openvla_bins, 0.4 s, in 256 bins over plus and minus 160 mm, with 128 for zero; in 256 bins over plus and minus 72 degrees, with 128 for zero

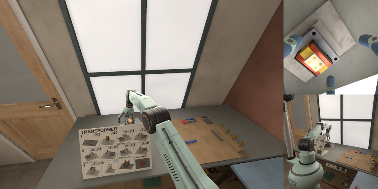R -130 224 817, -20 89 41, -80 -39 45, 107, tips 0 -62 147, 53 30 146, -54 31 146. Base. Camera 734, 0 -85 -53

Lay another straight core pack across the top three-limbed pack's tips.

130 121 124 128 128 128 193 128 128 128 128 128 128 128 128 128 128 128 128
